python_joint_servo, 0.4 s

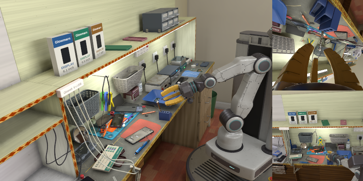R joints 33 -26 139 -3 -31, 370 -199 117, 79 -51 -34, 32 82 -48, 37. Torso joints 21. Camera 1126 675 682, -51 -76 -40, -81 58 -8
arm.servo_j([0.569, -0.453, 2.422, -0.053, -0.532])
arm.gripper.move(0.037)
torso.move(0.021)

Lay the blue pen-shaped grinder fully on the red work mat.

arm.servo_j([0.568, -0.453, 2.420, -0.052, -0.532])
arm.gripper.move(0.035)
torso.move(0.064)
